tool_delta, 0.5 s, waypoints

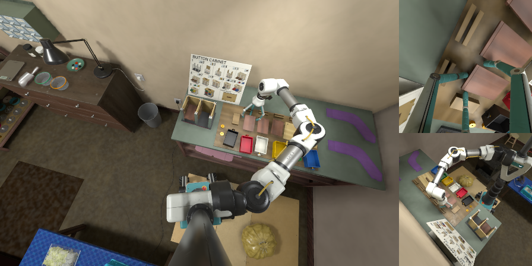R 380 1003 522, -4 99 -13, -25 -14 -96, 65, tips 0 1 197, 51 29 199, -50 29 200. Base. Camera 1031, 0 94 35, 100 0 0

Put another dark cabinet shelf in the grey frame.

R501503497503500501501t500501499i500500500m499500500 B500500500
